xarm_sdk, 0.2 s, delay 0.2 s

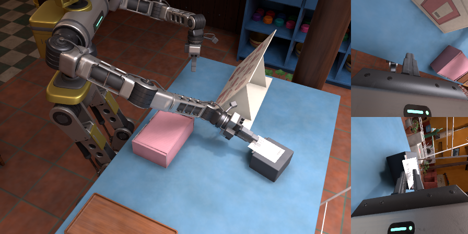R 734 -224 86, 90 -29 -33, 28 -19 94, 18. L 470 125 132, 1 -24 -97, 2 -97 24, 0. Base. Camera 536 -1090 1023, -8 71 -70, 99 13 1
right.set_servo_cartesian([733.8, -223.5, 85.6, 109.3, -4.9, 70.6])
right.set_gripper_position(137)
left.set_servo_cartesian([470.3, 124.8, 132.5, 166.0, -0.4, 1.5])
left.set_gripper_position(0)
base.move(0.0, 0.0, 0.0)

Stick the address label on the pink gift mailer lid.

right.set_servo_cartesian([733.9, -224.5, 85.6, 109.3, -4.8, 70.6])
right.set_gripper_position(0)
